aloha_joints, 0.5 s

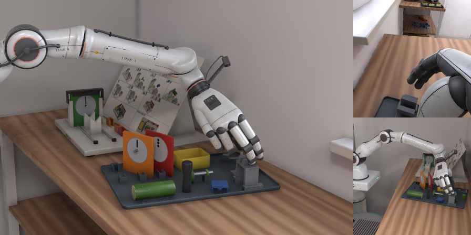R joints 10 49 55 -65 66 102, 874 -275 929, 48 -9 -87, -16 -99 2, 77, tips 21 17 176, 34 116 178, 9 116 178, -14 57 93, -30 55 84. Torso joints 416. Base. Camera 74 -1493 1450, 42 86 -29, 90 -43 2
[0.169, 0.855, 0.964, -1.134, 1.147, 1.775, 0.57, 0.021, 0.017, 0.176, 0.034, 0.116, 0.178, 0.009, 0.116, 0.178, -0.014, 0.057, 0.093, -0.030, 0.055, 0.084, 0.416, 0.000, 0.000, 0.000]

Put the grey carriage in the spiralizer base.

[0.168, 0.880, 0.986, -1.146, 1.110, 1.829, 0.57, 0.021, 0.017, 0.176, 0.034, 0.116, 0.178, 0.009, 0.116, 0.178, -0.015, 0.057, 0.093, -0.030, 0.056, 0.084, 0.416, 0.000, 0.000, 0.000]
